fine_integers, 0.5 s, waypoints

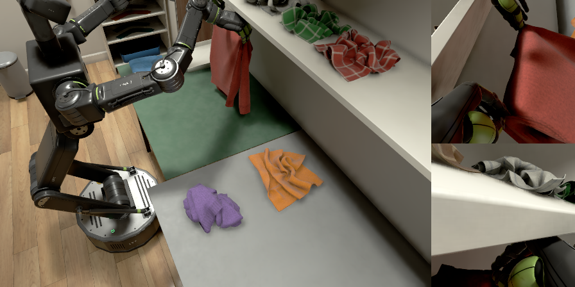R 710 -154 1235, 53 0 -85, 62 -68 39, 0, tips 16 38 123, 23 48 125, 4 45 125, -12 47 122, -28 49 110. L 705 104 1224, 52 1 -85, -49 82 -29, 0, tips 13 -60 116, 21 -64 125, 3 -67 124, -12 -62 121, -28 -85 110. Base. Camera 151 -1047 1803, 28 59 -76, 90 -43 0
71043,-15435,123479,25850,11325,7431,0,1601,3769,12285,2349,4815,12503,431,4496,12471,-1235,4657,12173,-2768,4913,10963,70498,10363,122371,-7858,24862,-2124,0,1349,-5998,11566,2063,-6372,12506,334,-6716,12422,-1231,-6188,12147,-2788,-8461,10980,0,0,0

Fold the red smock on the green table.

71017,-15445,123507,25849,11326,7428,0,1755,5792,11417,1905,3424,11904,466,4004,12111,-1235,4650,12173,-2759,4910,10963,70497,10368,122391,-7857,24858,-2123,0,2017,-7774,10302,1973,-4249,11604,403,-5877,12095,-1233,-6183,12149,-2786,-8466,10978,-22,-8,-1
